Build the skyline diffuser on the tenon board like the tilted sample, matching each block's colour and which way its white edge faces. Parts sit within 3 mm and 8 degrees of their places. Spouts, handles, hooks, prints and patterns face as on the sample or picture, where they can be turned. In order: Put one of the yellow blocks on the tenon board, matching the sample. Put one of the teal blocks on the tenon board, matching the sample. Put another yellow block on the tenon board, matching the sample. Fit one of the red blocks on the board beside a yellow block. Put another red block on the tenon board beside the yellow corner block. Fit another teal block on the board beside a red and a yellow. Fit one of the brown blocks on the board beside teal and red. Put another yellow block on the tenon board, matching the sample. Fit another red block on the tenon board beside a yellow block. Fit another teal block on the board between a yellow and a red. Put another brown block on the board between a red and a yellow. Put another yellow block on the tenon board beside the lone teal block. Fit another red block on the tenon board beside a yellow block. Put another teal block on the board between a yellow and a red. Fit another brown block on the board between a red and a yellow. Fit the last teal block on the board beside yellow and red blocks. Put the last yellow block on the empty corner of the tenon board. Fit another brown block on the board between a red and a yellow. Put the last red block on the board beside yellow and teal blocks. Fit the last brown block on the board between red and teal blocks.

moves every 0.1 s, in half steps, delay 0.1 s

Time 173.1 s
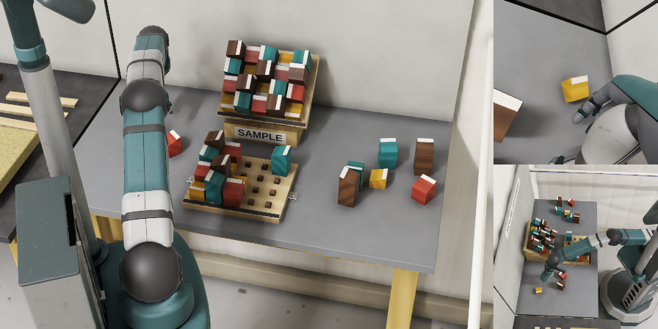C542 R428797648524595480464528589031t515515625i515579626m507544574e435721547

R465516572530560536500
R463518572528554536500
R468516559523540529500
R479510540516526520500
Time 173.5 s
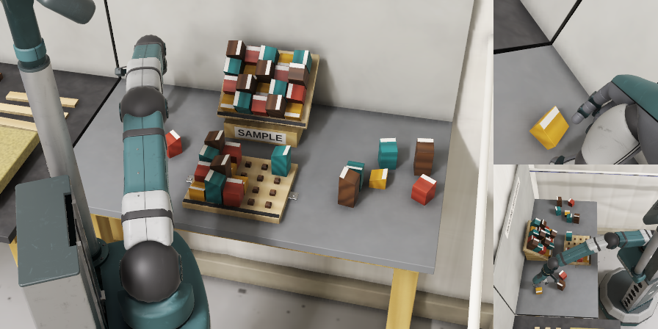C542 R420801663495600495500505600031t515515625i515579626m507544574e434727550

R489504521509512511500
hold
hold
R500500498500500500500
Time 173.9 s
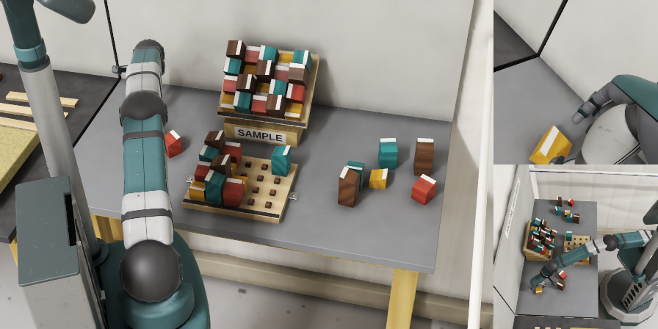C542 R418802667488599501508500600031t515515625i515579626m507544574e433731551

R500502500
R502512500
R502526498500502502500
R502538498
R500542498
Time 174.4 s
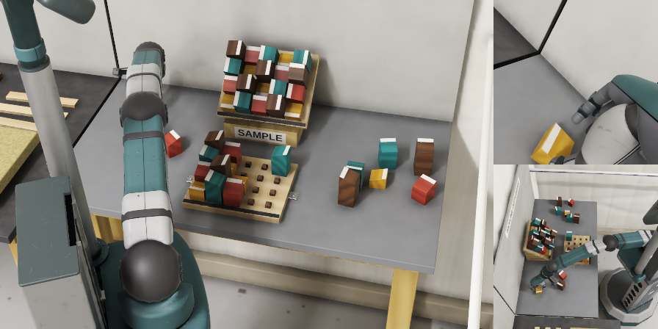C542 R418803667488599501508500600031t515515625i515579626m507544574e433732551

R500536498
R500522500
R500508500
hold
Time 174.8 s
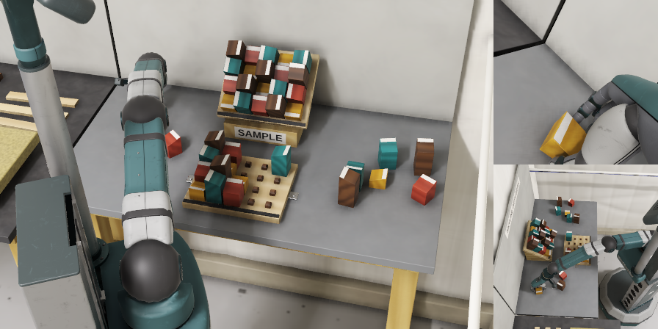C542 R418811667487599501509500600031t515515625i515579626m507544574e433735552

Rt500505500i500495500
hold
Rt500505500i500494500
Rt500504500i500494500
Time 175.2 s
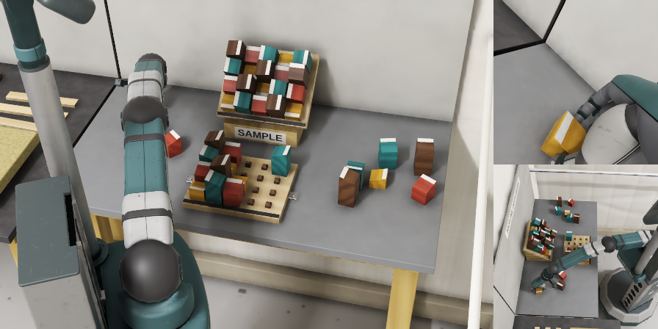C542 R418812667487599501509500600028t515517625i515577626m507544574e433735552

Rt500504500i500494500
Rt500501500i500498500
Rt501507498i501493498m500500499
Rt501513497i502487497m500500497
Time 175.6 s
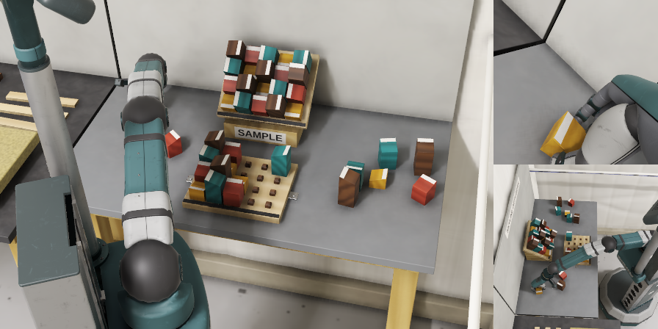C542 R418812667487599501509500600023t515520625i515572626m507544574e433735552

Rt501516496i502484496
Rm500500497
Rt501516497i502484496m500500497
Rm500500497
Rm500500497
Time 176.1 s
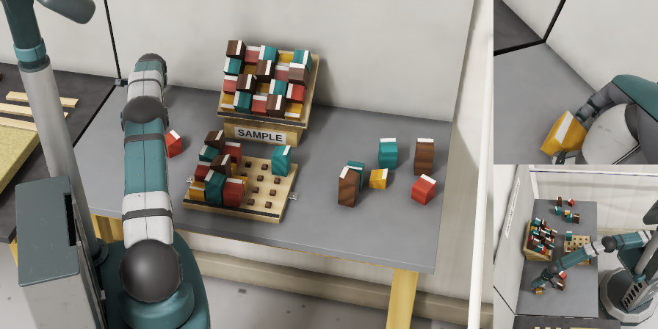C542 R418812667487599501509500600021t515521624i516571625m507544570e433735552

R502498498
R511484491500502500500i501484496m500500497
R527470481
R562472457502508500500m500500497
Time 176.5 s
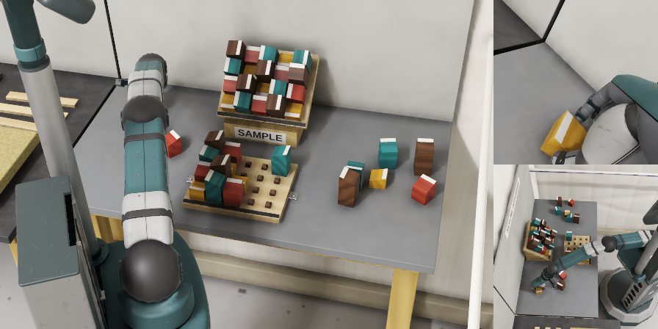C542 R419811666487599501509500600021t515521624i516571625m507544567e433734552

R597488432502512500500
R615500420500516498500m500501498
R611506421500516498500
R588508439500514498500
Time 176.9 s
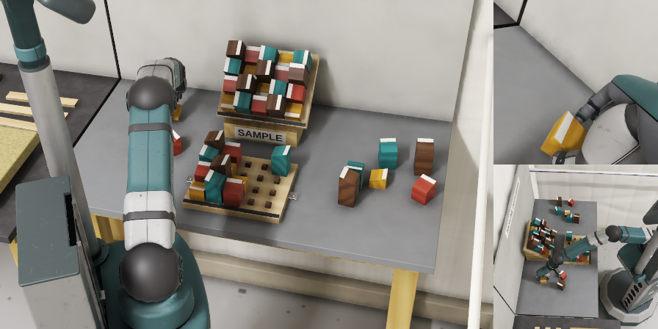C542 R436807654488599504517499599021t515521624i515571625m507544564e440716545

R562508457498510500500
R533512480
R513514494
R502514498
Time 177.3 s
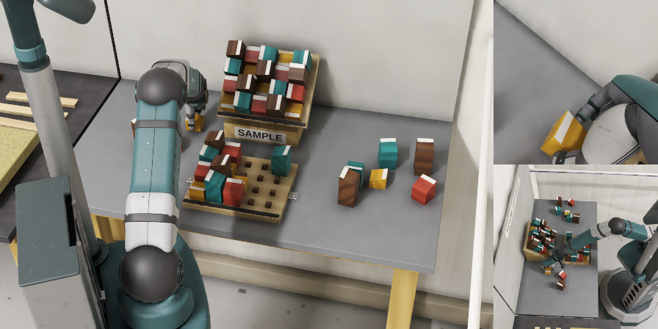C542 R449809645488599504524499597021t515521624i515571625m507545563e445710540

R502510500
hold
R500502500
hold
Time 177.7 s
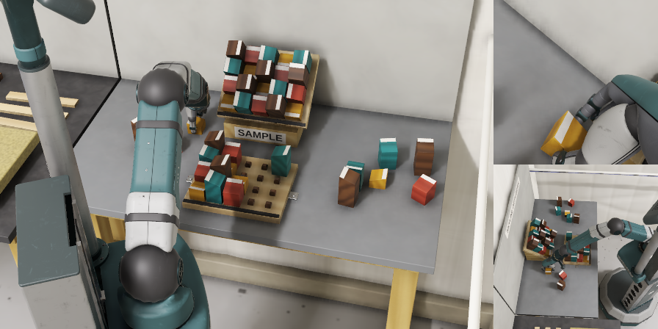C542 R449812645488599504524499597021t515521624i515571625m507545563e446711541

hold
R498500500497488492500t501514498i502486497m500500499
R498500502494476481500t500511498i501488498
R496500501495464475500t500509498i501490498
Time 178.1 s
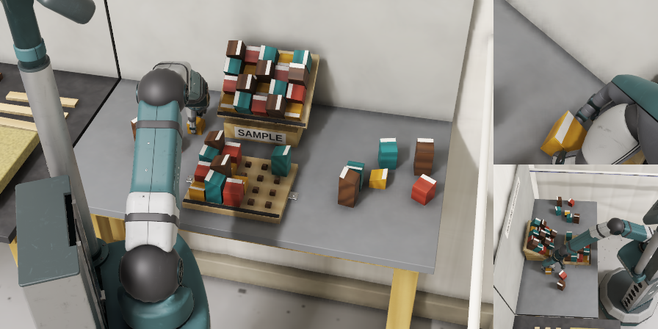C542 R449812645490599503521499598021t515521624i515571625m507545563e446711541

R494500501498458469500t500507499i501492499
R492502499500456468500t500506499i501493499
R492502497502456468500t500505499m500500501
R495502495506456467500i501494499m500500502
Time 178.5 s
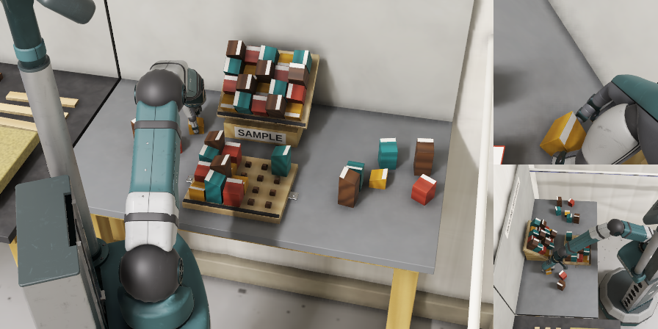C542 R449812645510599501493500600022t515521624i515571626m507545563e444712541

R495502495508456467500t500505499m500499503
R495502495512458465500
R495502495514460466500t500505500i500495499m500500502
R495504493519462464500
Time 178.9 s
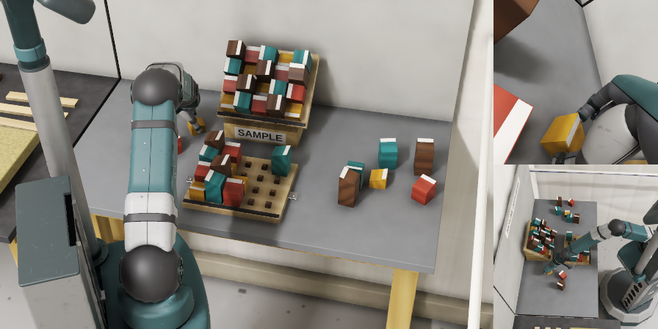C542 R449812645532594514462500593022t515520624i515571626m507544565e443710540

R495504493521464464500t500505499m500500502
R497504494520472470500
R499502496517480476500
R500502496510488487500
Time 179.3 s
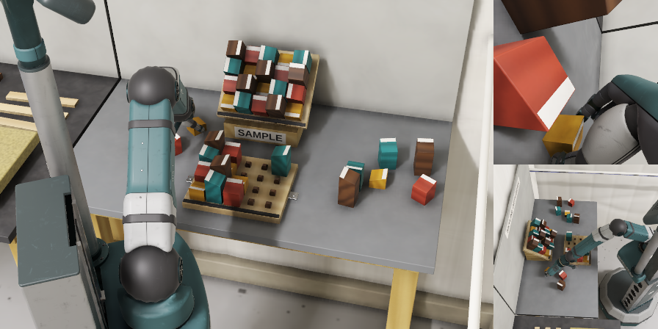C542 R448812644548580536440500580022t515520624i515571626m507544567e441708539

R500500498t500504500
R500500500500500500500
hold
Rt500504500i500497500
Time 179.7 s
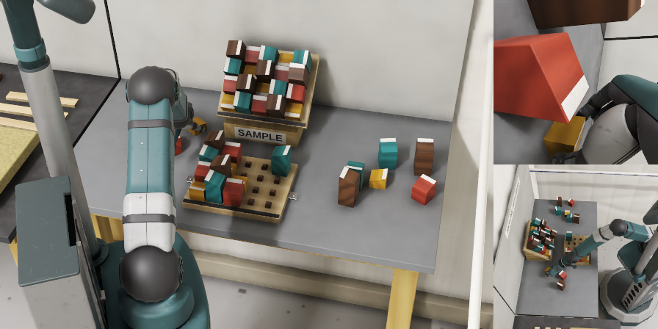C542 R448812644550576542436500577023t515520624i515571625m507544567e441708539

Rt500501500i500499500
Rt500499500i500501500
Rt500497500i500503500
Rt500495500i500505500
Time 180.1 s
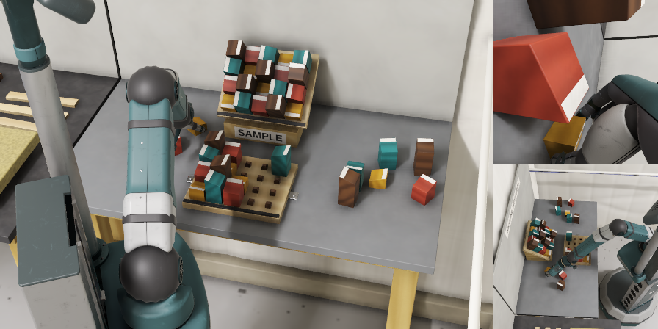C542 R448812644550576542436500577024t515519625i515572626m507544567e441708539

Rt500493500i500508500m500500503
Rt500497500i500506500m500499505
Rm500500505
hold
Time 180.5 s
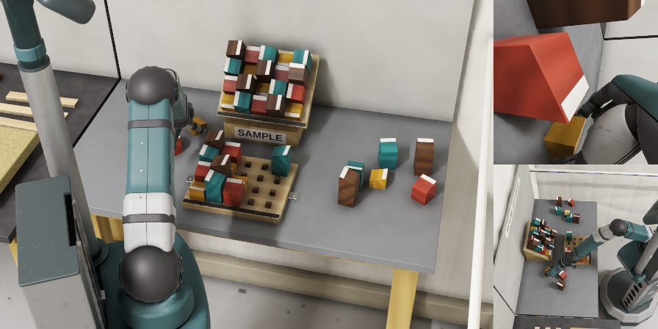C542 R448812644550576542436500577033t515513625i515579626m507544570e441708539

Rm500500502
hold
R500498500
R500492500t500498500i500502500
R500476498
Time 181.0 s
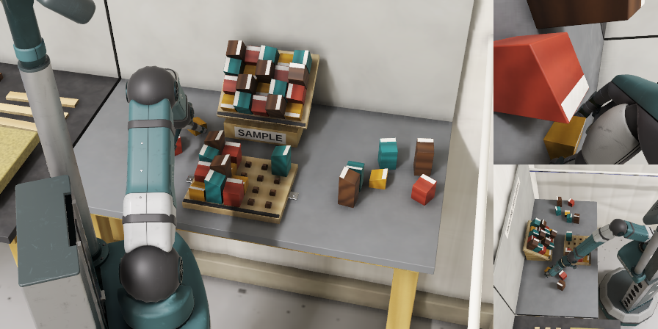C542 R448812644550576542436500577033t515514625i515580626m507543574e441708539

R500460498500502502500
R502454500498516520500
R505456505493534539500
R507466507491546553500
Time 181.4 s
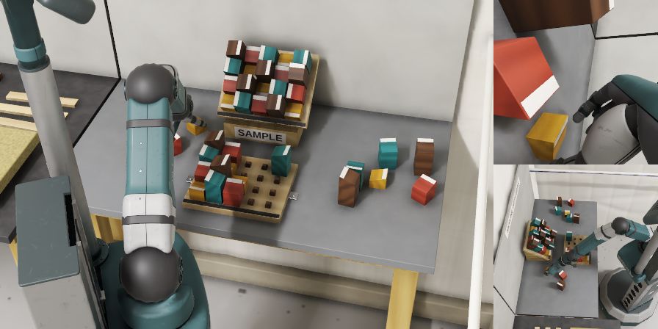C542 R448807644549577541437499578035t515512625i515582626m507543574e441704536

R507474507491552557500
R510480503491554557500
R510482503491556555500
R512488503493556556500
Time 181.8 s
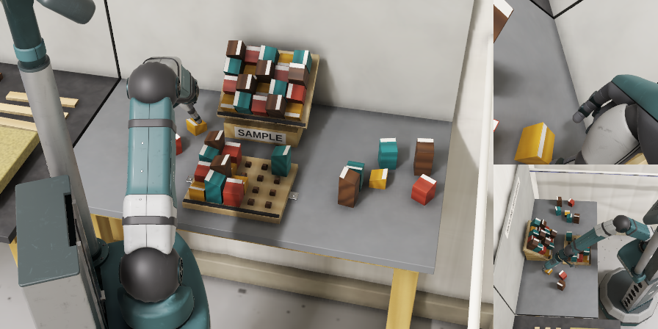C542 R449800644524595520475486596035t515512625i515582626m507543574e443703535

R512496501493558554500
R512506500494558552500
R510512499494556550500
R506514499495544538500
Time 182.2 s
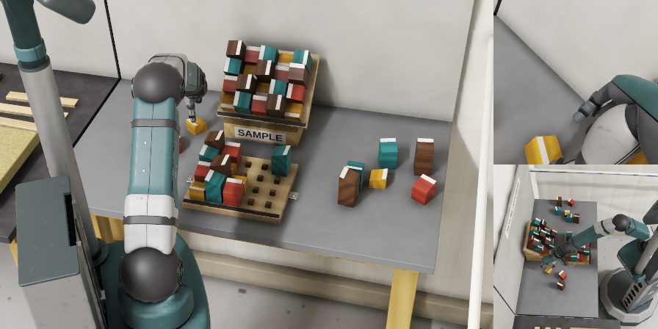C542 R450799645491599512521490597035t515512625i515582626m507543574e445704535

R504512499497530524500
R504506499499514512500
hold
hold
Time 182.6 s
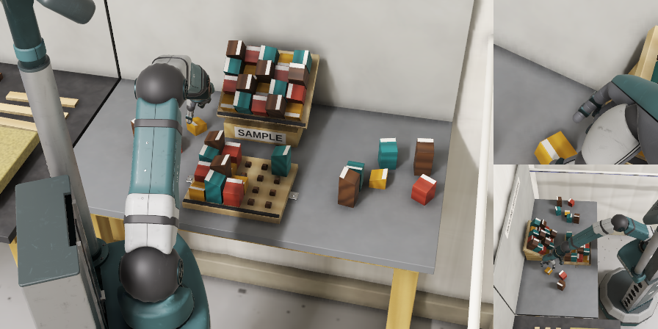C542 R450802645475596513544500590035t515512625i515582626m507543574e446705536

R500500500500500500500
R500502500
R498514500
R498526500498498500500
R498538500
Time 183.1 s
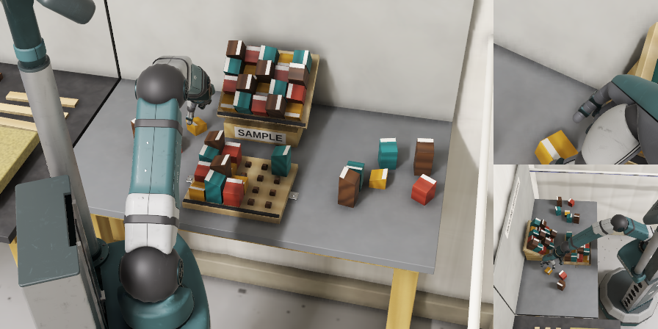C542 R450804645475596513545500590035t515512625i515582626m507543574e446706537

R500542500
R500536500
R500522500t500505500i500496500
R500510500
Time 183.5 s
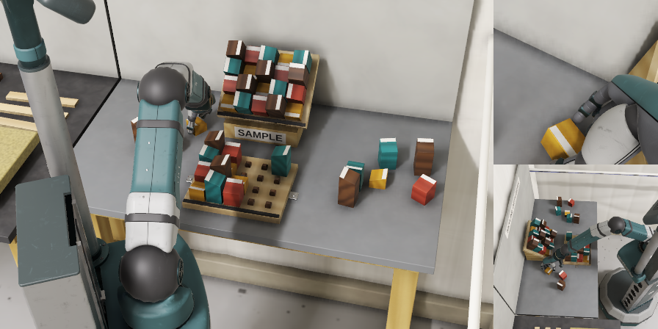C542 R450811645475596512544500590035t515512625i515582626m507543574e447709540

Ri500495500
Rt500504500i500494500
Rt500504500i500494500
Rt500504500i500493500
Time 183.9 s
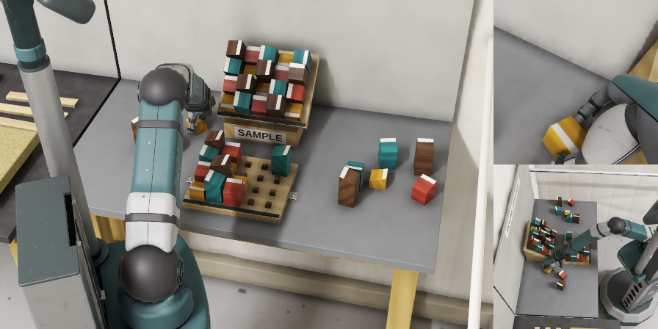C542 R450812645475596512544500590027t515517625i515575626m507543574e447710540

Rt500501499i500497499
Rt501504499i501495499m500500499
R500500498500498498500i501496499m500500497
R498500500497488492500t501505500i501496500
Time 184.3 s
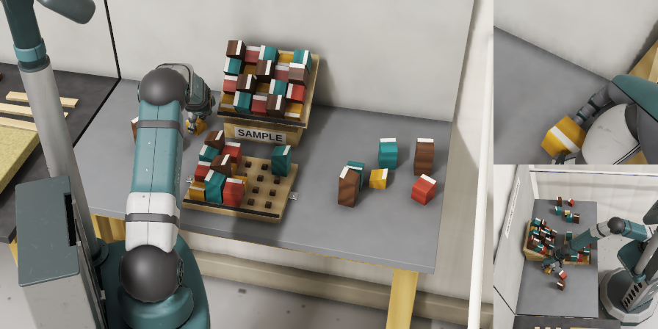C542 R450812645475596512544500590024t515519624i515572625m507543573e447710540

R498498502494478483500m500500497
R496498503491468477500m500500497
R496500501491462473500t500504499
R494500501494460471500
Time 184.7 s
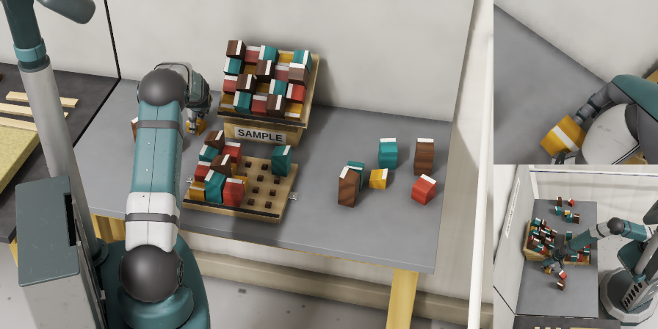C542 R450812645486599504527500596023t515519625i515572626m507543569e446711541

R494500501496460471500
R492500501498458471500
R492500499500458470500
R492500497502458470500
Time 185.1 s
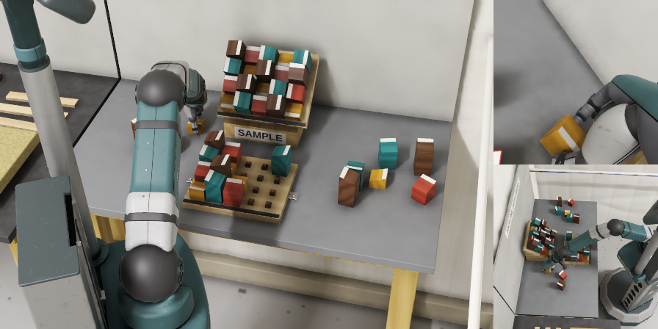C542 R449812645507600500498500600023t515519624i515572626m507543569e445712542

R494500497504460470500
R496502498505466474500
R496502498504474480500
R496500498503486488500
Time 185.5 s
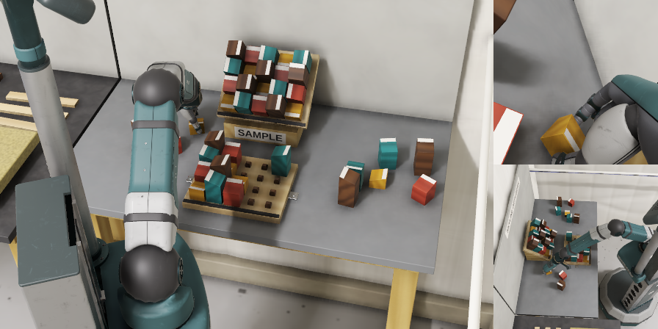C542 R449812645526596508471500596023t515520624i515572626m507543569e444711541

hold
hold
hold
R500498500t501508499i501492498
R500492500t501513498i501487497m500501498
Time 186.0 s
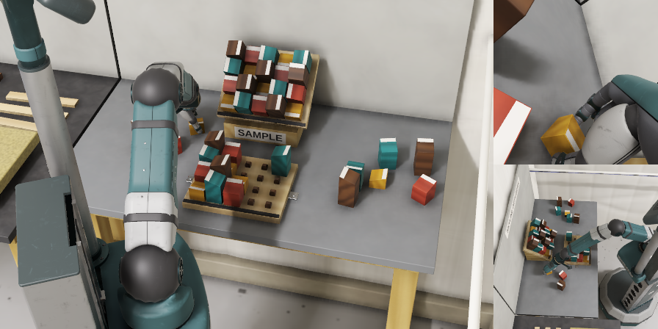C542 R449812645529595510467500595023t515520624i515572626m507543569e443711541

R502474500t501516497i501484496m500500497
R502450498t501517497
R505416491500502502500i502484496m500500497
R508390481500504502500
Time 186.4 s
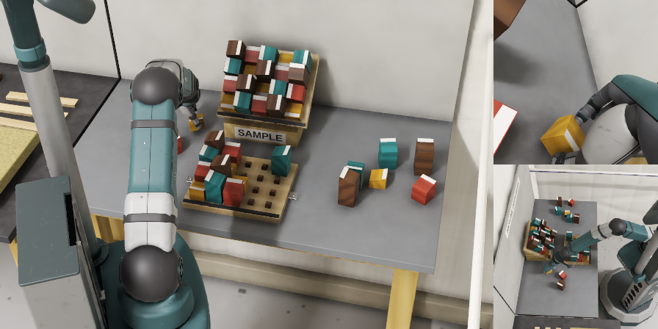C542 R449809645529595510468500595022t515520624i515571625m507544566e443708539

R521380464500508504500m500501498
R534394442500510504500
R549430417500514504500
R559466399500516504500
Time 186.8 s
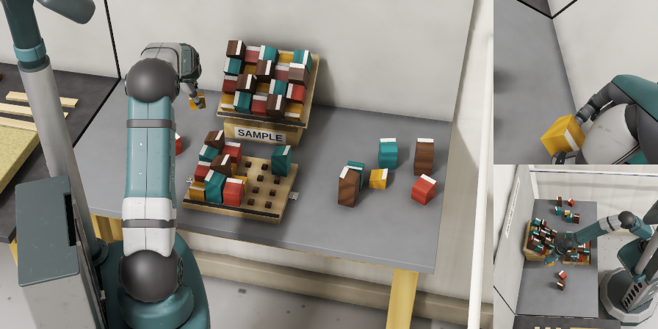C542 R453784637527596509472499596022t515521624i515571625m507545564e444695527

R570492390498520504500
R578502391498522504500
R591506403498524504500
R602508412500526502500
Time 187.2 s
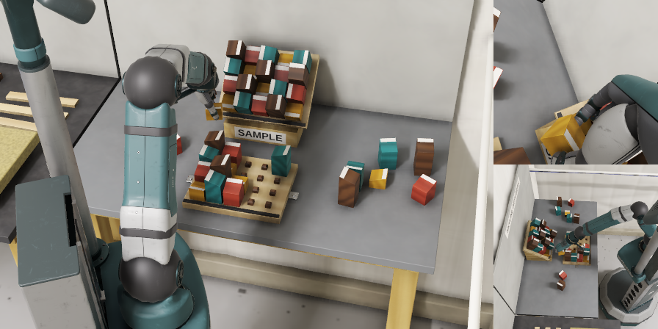C542 R466780616525597505486498599022t515521624i515571625m507545563e447684510

R612514427500528502500
R612520441500528502500
R588528461498522502500
R553532476498512500500
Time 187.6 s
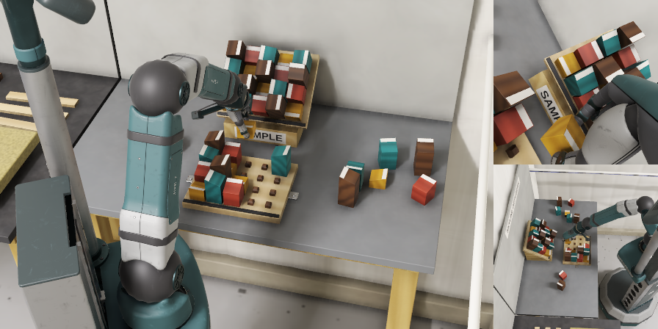C542 R486782600524597501505498600022t515521624i515571625m507545563e451681503

R528522489
R513508496500502500500
hold
R502500498500500500500
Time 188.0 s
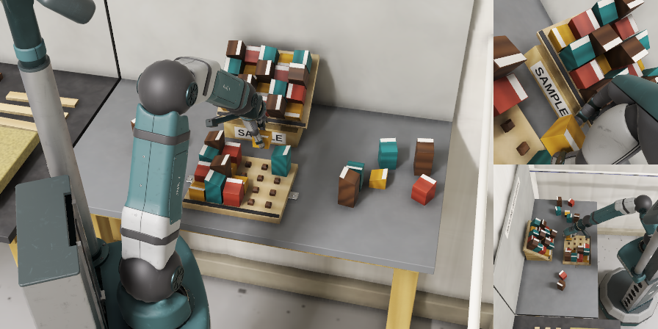C542 R493787597524597499511499599022t515521624i515571625m507545563e454682504

hold
hold
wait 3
R502508500498500500500
R502518502
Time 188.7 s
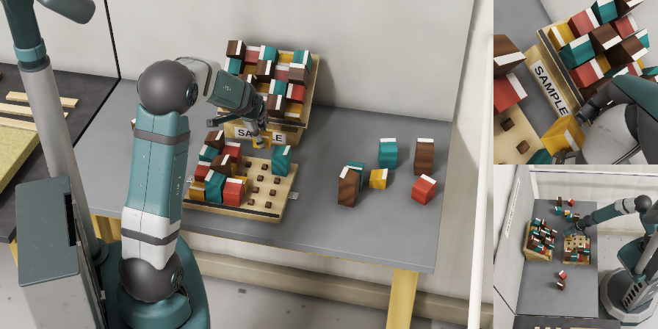C542 R494787597524597499511499599022t515521624i515571625m507545563e454682504

R502524502498500502500
R500528500
R500538500
R500550500
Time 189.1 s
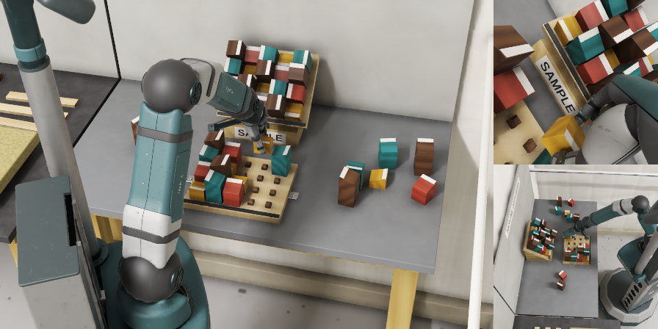C542 R494791598523597497511500599022t515521624i515571625m507545563e455684507

R502554500
R502552498
R500540498
R500526498
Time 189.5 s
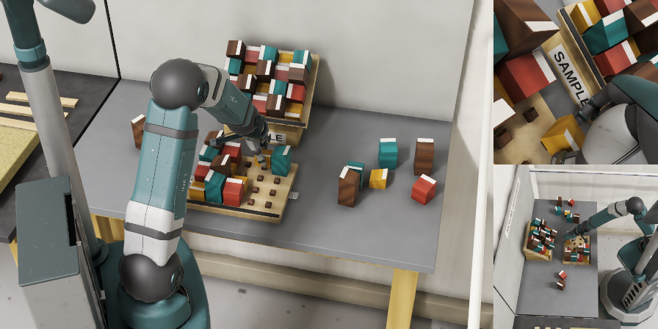C542 R494802598523597497511500599022t515521624i515571625m507545563e458687513

R500512500
hold
hold
hold
R500502498t502526493i504475492
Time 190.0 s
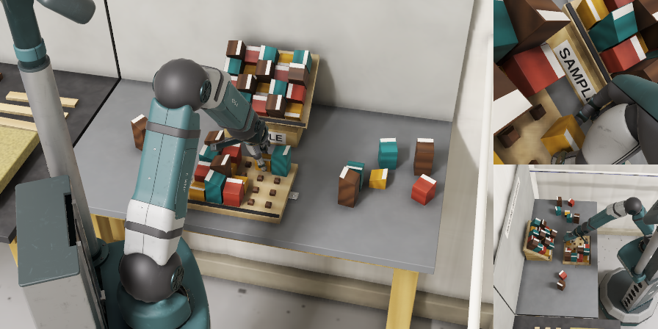C542 R494806598523597497511500599022t515521624i515571625m507545563e459689515

R500506498t503536487i506465486
R500512500t503537487
R500516500t504537486i506464485
R500522500
